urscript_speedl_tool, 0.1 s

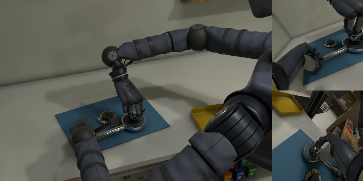R -6 864 1055, 0 100 0, 60 0 -80, 23, tips 15 28 124, 24 66 125, 6 66 125, -10 41 63, -21 39 56. L -146 900 972, 19 91 38, 45 26 -85, 12, tips 16 -32 124, 22 -58 125, 5 -60 124, -12 -59 121, -28 -56 109. Base. Camera 926, 0 58 81, 100 0 0

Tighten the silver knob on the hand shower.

speedl(in_tool([0.003, 0.009, 0.010, 0.00, 0.00, 1.97]), a=5) # right
rq_move(235) # right
set_thumb([0.000, 0.000, 0.000]) # right
set_index([0.000, 0.000, 0.000]) # right
set_middle([0.000, 0.000, 0.000]) # right
set_ring([0.000, 0.000, 0.000]) # right
set_little([0.001, 0.010, -0.009]) # right
speedl(in_tool([0.000, 0.000, 0.000, 0.00, 0.00, 0.00]), a=5) # left
rq_move(255) # left
set_thumb([0.000, 0.000, 0.000]) # left
set_index([0.000, 0.000, 0.000]) # left
set_middle([0.000, 0.000, 0.000]) # left
set_ring([0.000, 0.000, 0.000]) # left
set_little([0.000, 0.000, 0.000]) # left
set_base([0.000, 0.000, 0.00])
